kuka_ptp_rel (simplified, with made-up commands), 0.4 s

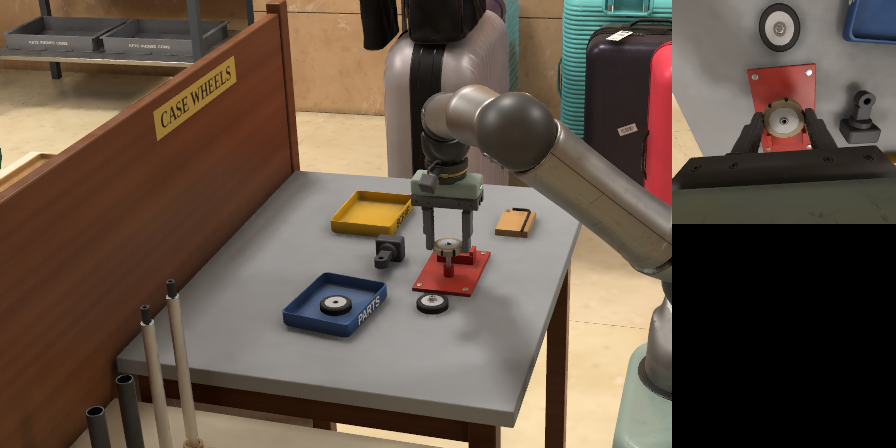R joints -39 47 -85 114 50 71 24, 450 -159 69, 0 0 -100, 100 0 0, 51. Torso joints 380. Base. Camera 29 1478 885, 32 -85 -42, -94 -33 -6

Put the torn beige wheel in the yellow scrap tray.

PTP_REL {A1 10.68, A2 1.96, A3 3.84, A4 -13.41, A5 -0.46, A6 6.19, A7 1.87}
GRIP(40.7)
